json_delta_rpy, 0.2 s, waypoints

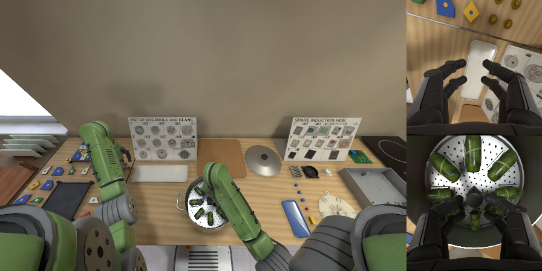R 311 -43 132, 0 0 -100, 68 73 0, 39, tips 18 -27 147, 18 27 147, -18 27 147, -18 -26 146. L 453 406 190, 0 0 -100, 98 21 0, 29, tips 19 22 146, 18 -23 146, -18 -22 146, -18 22 146. Base. Head 0 49. Camera 110 1 824, 65 0 -76, 0 -100 0

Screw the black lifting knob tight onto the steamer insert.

{"right": {"position": {"x": 4.2, "y": 7.3, "z": 0.2}, "rotation": {"roll": -0.1, "pitch": 0.1, "yaw": 26.5}, "thumb": {"thumb_x": 0.0, "thumb_y": -0.3, "thumb_z": 0.0}, "index": {"index_x": 0.0, "index_y": -0.2, "index_z": 0.0}, "middle": {"middle_x": 0.0, "middle_y": -0.3, "middle_z": 0.0}, "ring": {"ring_x": 0.0, "ring_y": 0.2, "ring_z": -0.2}}, "left": {"position": {"x": 0.1, "y": 0.1, "z": 0.1}, "rotation": {"roll": 0.0, "pitch": 0.1, "yaw": 0.0}, "thumb": {"thumb_x": 0.0, "thumb_y": 0.1, "thumb_z": 0.0}, "index": {"index_x": 0.0, "index_y": 0.2, "index_z": -0.1}, "middle": {"middle_x": 0.0, "middle_y": 0.3, "middle_z": -0.1}, "ring": {"ring_x": 0.0, "ring_y": -0.8, "ring_z": 0.0}}, "base": {"forward": -0.1, "left": 0.0, "turn_left": 0.0}, "head": {"pan": -0.2, "tilt": 0.0}}
